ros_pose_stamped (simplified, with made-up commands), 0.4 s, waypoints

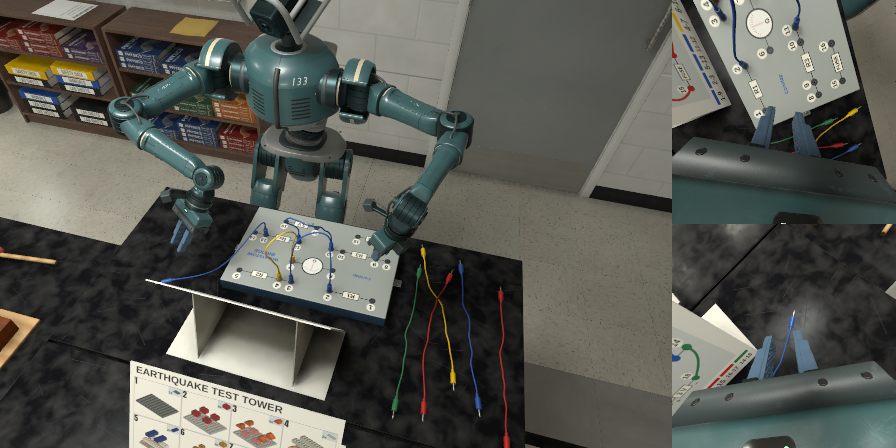R 537 -156 938, 48 -35 -80, -57 -82 1, 26. L 465 378 995, -16 -25 -96, -82 57 -1, 26. Base. Camera 1206 442 1883, -66 -16 -73, -26 97 2
right_pose: {position: {x: 0.5365, y: -0.1557, z: 0.9383}, orientation: {x: 0.906, y: -0.283, z: 0.298, w: 0.099}}
right_gripper: {position: 0.0262}
left_pose: {position: {x: 0.4651, y: 0.3783, z: 0.9948}, orientation: {x: 0.456, y: -0.877, z: 0.073, w: 0.129}}
left_gripper: {position: 0.0256}
base: {forward: 0.0000, left: 0.0000, turn_left: 0.000}

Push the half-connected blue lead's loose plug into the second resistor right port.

right_pose: {position: {x: 0.5506, y: -0.1682, z: 0.8636}, orientation: {x: 0.832, y: -0.424, z: 0.317, w: 0.167}}
left_pose: {position: {x: 0.4650, y: 0.3784, z: 0.9939}, orientation: {x: 0.456, y: -0.877, z: 0.072, w: 0.130}}
